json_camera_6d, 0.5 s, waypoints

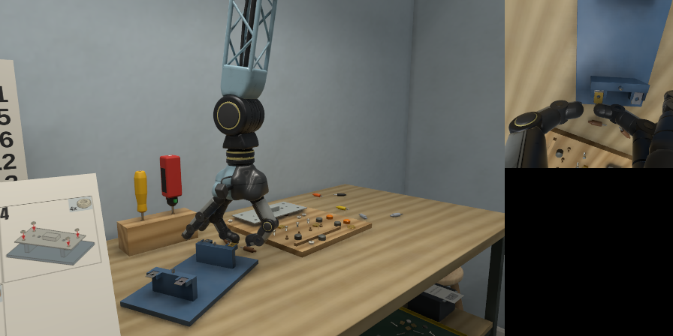R -22 164 798, 2 99 17, -90 -6 43, 15, tips 0 -21 158, 30 125 157, 0 18 160, -30 125 157. Camera 349, -2 -99 -17
{"arm": {"position": [-0.022, 0.164, 0.798], "rotation": [-0.430, 0.161, -0.888, -0.903, -0.057, 0.426], "gripper": 0.015, "thumb": [0.000, -0.021, 0.158], "index": [0.030, 0.125, 0.157], "middle": [0.000, 0.018, 0.160], "ring": [-0.030, 0.125, 0.157]}}

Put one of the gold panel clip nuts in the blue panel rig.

{"arm": {"position": [-0.023, 0.164, 0.795], "rotation": [-0.430, 0.161, -0.889, -0.903, -0.056, 0.426], "gripper": 0.016, "thumb": [0.000, -0.021, 0.158], "index": [0.030, 0.125, 0.157], "middle": [0.000, 0.018, 0.160], "ring": [-0.030, 0.124, 0.157]}}
